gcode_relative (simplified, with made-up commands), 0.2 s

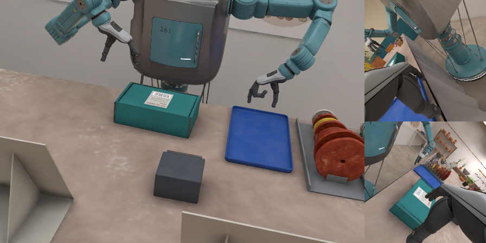R 454 -143 181, 0 2 -100, 7 100 2, 96, tips 15 -12 123, 21 104 125, 4 106 125. L 286 367 38, 9 0 -100, 2 100 0, 53, tips 15 0 124, 15 -93 125, 7 -44 74. Base. Camera 1772 187 747, -87 -6 -50, -14 98 12

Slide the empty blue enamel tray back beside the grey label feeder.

T2 G91 G1 X12.1 Y-0.3 Z-15.0 A0.0 B0.0 C0.0 S52.8
